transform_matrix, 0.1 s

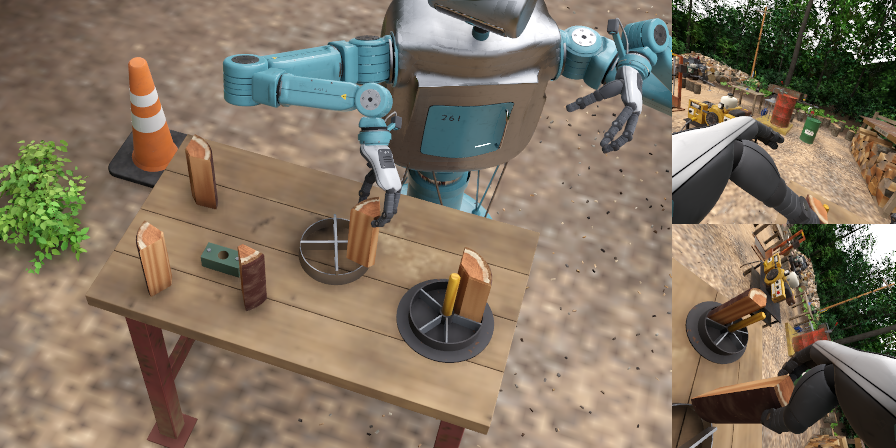R 488 -269 1009, 26 -34 -91, 90 41 10, 49, tips 15 15 124, 22 78 126, 4 79 125. L 465 137 1208, 31 -82 -49, -95 -29 -11, 96, tips 15 12 123, 21 -106 124, 4 -106 125. Base. Camera 1598 -474 2391, -61 7 -79, 8 100 3
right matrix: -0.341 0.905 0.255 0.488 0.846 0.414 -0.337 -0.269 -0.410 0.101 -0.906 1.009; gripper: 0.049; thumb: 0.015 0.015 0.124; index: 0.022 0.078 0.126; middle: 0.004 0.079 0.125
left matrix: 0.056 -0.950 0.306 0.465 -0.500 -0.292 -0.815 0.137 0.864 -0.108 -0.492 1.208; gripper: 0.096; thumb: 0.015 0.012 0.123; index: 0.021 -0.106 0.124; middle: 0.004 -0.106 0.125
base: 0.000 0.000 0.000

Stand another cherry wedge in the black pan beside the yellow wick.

right matrix: -0.251 0.943 0.217 0.506 0.880 0.316 -0.354 -0.217 -0.402 0.102 -0.910 1.010; gripper: 0.033; thumb: 0.016 0.039 0.119; index: 0.021 0.063 0.123; middle: 0.005 0.069 0.123
left matrix: 0.056 -0.951 0.306 0.465 -0.499 -0.292 -0.816 0.138 0.865 -0.107 -0.491 1.208
